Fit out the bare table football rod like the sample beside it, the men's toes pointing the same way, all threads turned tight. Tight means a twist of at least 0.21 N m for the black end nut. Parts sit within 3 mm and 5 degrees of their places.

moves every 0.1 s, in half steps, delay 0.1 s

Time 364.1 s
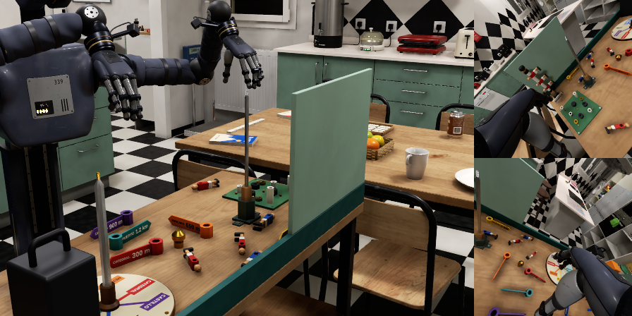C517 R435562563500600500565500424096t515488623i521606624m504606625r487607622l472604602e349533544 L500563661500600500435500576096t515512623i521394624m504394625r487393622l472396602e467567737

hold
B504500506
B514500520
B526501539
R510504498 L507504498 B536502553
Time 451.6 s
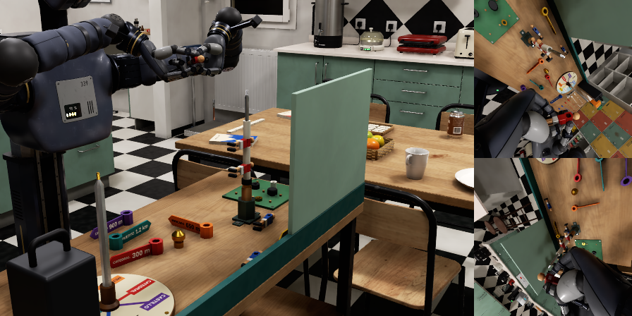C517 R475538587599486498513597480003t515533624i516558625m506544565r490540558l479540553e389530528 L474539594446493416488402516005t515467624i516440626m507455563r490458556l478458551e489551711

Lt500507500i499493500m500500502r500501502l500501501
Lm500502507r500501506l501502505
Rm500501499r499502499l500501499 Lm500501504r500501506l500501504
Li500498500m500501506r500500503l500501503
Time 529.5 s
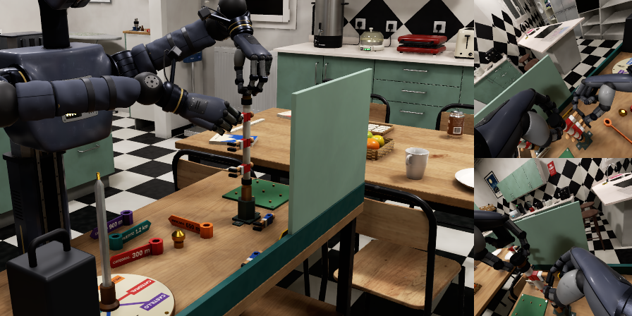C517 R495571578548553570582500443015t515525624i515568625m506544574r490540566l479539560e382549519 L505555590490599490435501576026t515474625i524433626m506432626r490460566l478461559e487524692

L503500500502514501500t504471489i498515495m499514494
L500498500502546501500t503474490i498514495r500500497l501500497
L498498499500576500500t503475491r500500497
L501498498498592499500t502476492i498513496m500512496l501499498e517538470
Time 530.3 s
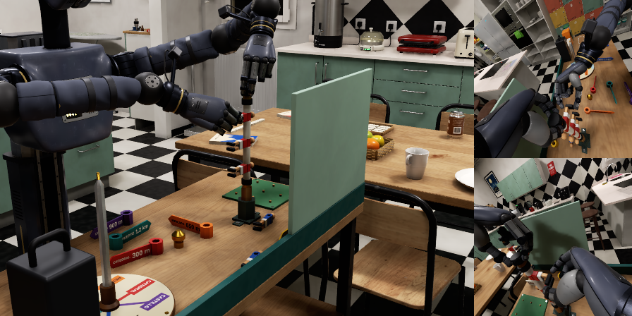C517 R496571578548553570582500443016t515525624i515568625m506544574r490540566l479539560e382549519 L506555590486599502513500599022t517471624i524434625m505435625r490460559l479461554e491535681

L498498499500590500500t498483494i499510497m501507497
L497498497500558500500t498484495r500499499l500499499
L497498500i499509497l500499499
Lt498482495m500507498r499499499
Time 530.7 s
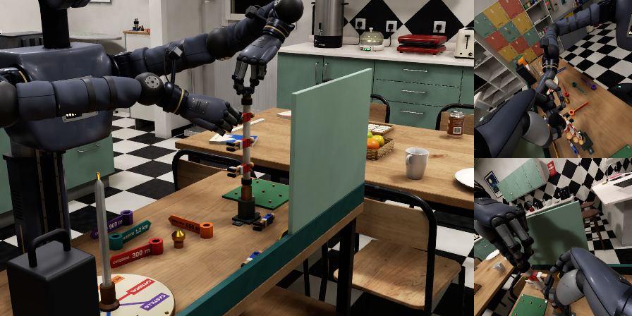C517 R496572577548553570582500443016t515524624i515568625m506544574r490540566l479539560e382549519 L506555589489599509567501574022t517472624i524434625m506435625r490459557l479460552e488535661

R500498503 Lt498481494i499510497r499499499l500499499
Lt498480493m500508497r500499499l500499500
Rt500502500 Lt498480494
L498498499t498481494r500499500
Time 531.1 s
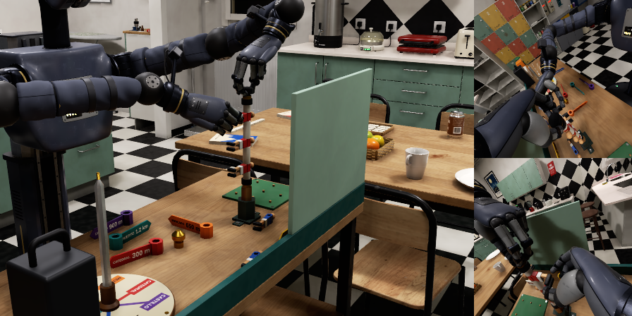C517 R496571578548553570582500443017t515524624i515568625m506544574r490540566l479539560e382549519 L506555590489599509568501574022t517471624i524434625m506434625r490458556l478458551e488535660

L497496500
Rt500503500
hold
hold
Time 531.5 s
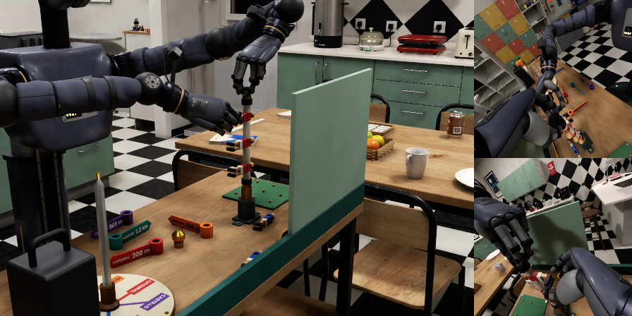C517 R496571577548553570582500443016t515525625i515568625m506544574r490540566l479539560e382549519 L506555590489599509567501574022t517471624i524434625m506434625r490457556l478458551e488535660

hold
L499496502500496500500t498490498i499505499m500504499
Rt500503499 L499496502500484500500t500499500i500501500m500501500
L499498502500452500500t500501500i500498500m500499500
L500498503500422500500t500502500i500497500m500497500e517498602
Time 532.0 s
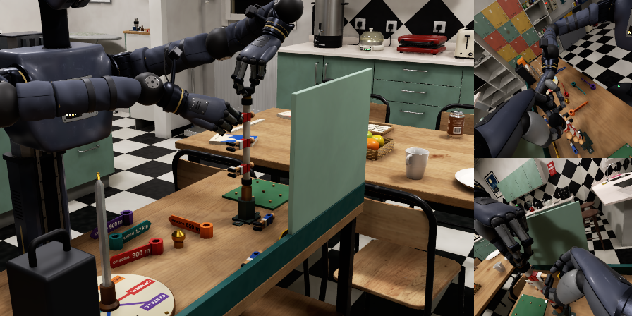C517 R496571577548553570582500443015t515526624i515568625m506544574r490540566l479539560e382549519 L506555589489599508560500580025t516473625i524434625m506434625r490457556l478458551e490536667

Rt500500499 L501498506500408500500t500503500i500496500m500496500
Rt500499500 L499500507500404500500t500506500i500495500m500495500r500501502l500501501
Rt500498500 L497500503500402500500t500505500r500500504l500500503e491472583
Rt500498501 L497500500499404502500t499493500i499505500m500505500r500503510l501503508
